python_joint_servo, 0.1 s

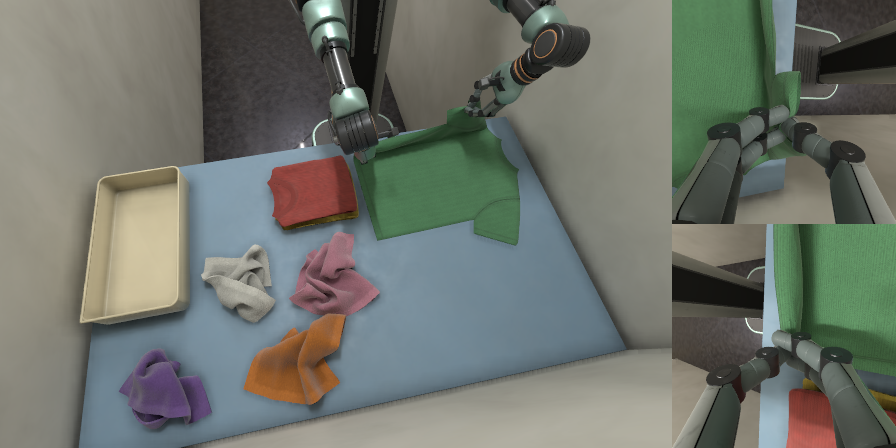R joints 22 -7 52 10 -102 2, 403 -111 76, -48 25 -84, 88 11 -47, 0, tips 0 -1 144, 12 -3 146, -12 8 146. L joints 6 -2 89 12 -112 6, 380 174 133, -31 -22 -93, -95 -1 32, 0, tips 0 6 146, 12 -4 147, -12 -5 147. Torso joints 881. Base. Camera 903 -288 760, -39 8 -92, 19 98 0
right.servo_j([0.386, -0.124, 0.910, 0.183, -1.785, 0.028])
right.gripper.move(0.000)
right.move_thumb(0.000, -0.001, 0.144)
right.move_index(0.012, -0.003, 0.146)
right.move_middle(-0.012, 0.008, 0.146)
left.servo_j([0.101, -0.033, 1.554, 0.210, -1.961, 0.100])
left.gripper.move(0.000)
left.move_thumb(0.000, 0.006, 0.146)
left.move_index(0.012, -0.004, 0.147)
left.move_middle(-0.012, -0.005, 0.147)
torso.move(0.881)
base.move(0.000, 0.000, 0.000)

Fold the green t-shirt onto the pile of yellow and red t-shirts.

right.servo_j([0.379, -0.123, 0.921, 0.183, -1.790, 0.028])
right.move_thumb(0.000, 0.009, 0.138)
right.move_index(0.012, -0.011, 0.141)
right.move_middle(-0.012, -0.001, 0.142)
left.servo_j([0.098, -0.035, 1.557, 0.208, -1.962, 0.101])
left.move_thumb(0.000, -0.023, 0.126)
left.move_index(0.012, 0.019, 0.133)
left.move_middle(-0.012, 0.019, 0.134)
